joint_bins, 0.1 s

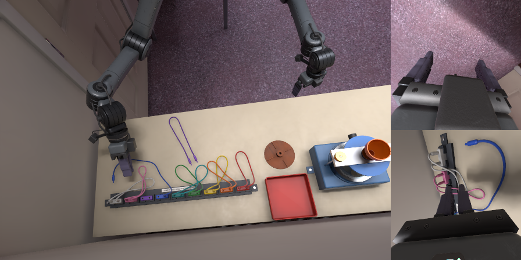R joints 4 35 42 86 -57 -49 -47, 500 -680 847, 65 -27 -70, -68 19 -71, 14. L joints 5 -1 -17 89 6 -94 12, 444 130 629, 0 0 -100, 0 -100 0, 94. Torso joints 339. Base. Camera 791 -454 1638, -37 5 -93, 43 89 -12

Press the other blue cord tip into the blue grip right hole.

113 138 128 128 132 144 94 39 128 128 128 128 128 128 128 255 128 128 128 128
